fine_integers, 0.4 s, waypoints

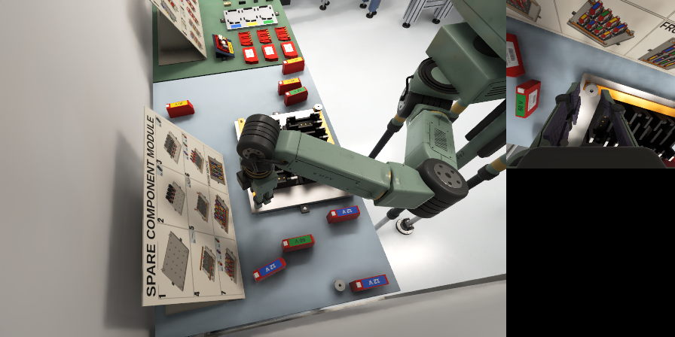R 749 170 948, 0 0 -100, 31 -95 0, 35. Base. Camera 805 451 1596, -8 -48 -87, -98 19 -2
74949,17030,94765,30998,4870,54,3499,0,0,0

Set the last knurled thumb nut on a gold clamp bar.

71489,22229,97542,28910,12486,233,3710,-7,-3,0
